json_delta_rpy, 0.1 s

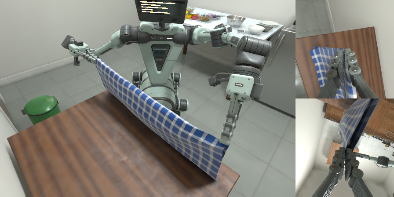R 422 -337 961, 68 73 -8, -74 67 -12, 1. L 877 127 976, 58 -25 -77, 56 -57 60, 2. Camera 1164 -86 1339, -77 1 -63, -1 100 2

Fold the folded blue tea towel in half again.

{"right": {"position": {"x": -8.3, "y": 7.9, "z": 7.0}, "rotation": {"roll": 0.2, "pitch": 0.2, "yaw": 0.2}, "grip": 0.00}, "left": {"position": {"x": -8.2, "y": 9.2, "z": 8.0}, "rotation": {"roll": 0.0, "pitch": 0.9, "yaw": -0.7}, "grip": 0.00}}
